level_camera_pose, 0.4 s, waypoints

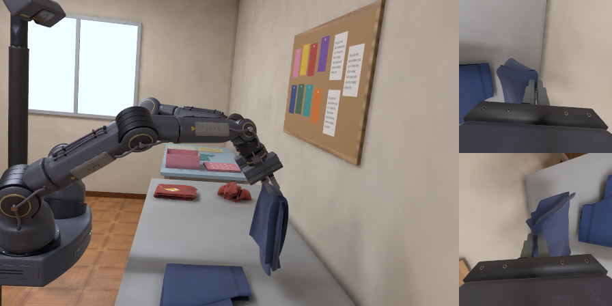R 174 301 1128, 57 82 6, -82 57 -9, 8. L 153 302 1320, 57 82 7, 81 -57 9, 5. Base. Camera 642, 2 16 99, 100 -10 0
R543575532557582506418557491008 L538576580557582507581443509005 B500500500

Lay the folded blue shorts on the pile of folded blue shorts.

R543575532557582506419557491005 L538575580557582507581443509000 B481424520
